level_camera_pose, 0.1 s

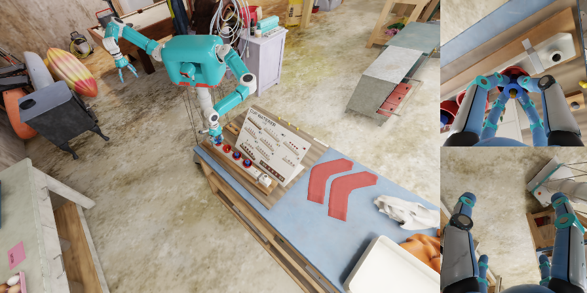R -739 613 1202, 1 100 -2, 94 -1 -34, 126, tips 0 -73 123, 72 0 123, 0 72 123, -72 0 123. L -142 900 772, 2 100 -3, -85 3 52, 20, tips 0 16 122, 17 0 122, 0 -17 122, -16 0 123. Base. Camera 1849, -11 78 62, 99 14 0
R315653550501600498594499466126t500500500i500500500m500500500r500500500 L465725443502600497415503552020t500500500i500500500m500500500r500500500 B500500500

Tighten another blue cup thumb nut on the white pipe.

L465725443500600497447503585005t500486493i480500489m500521489r522500487
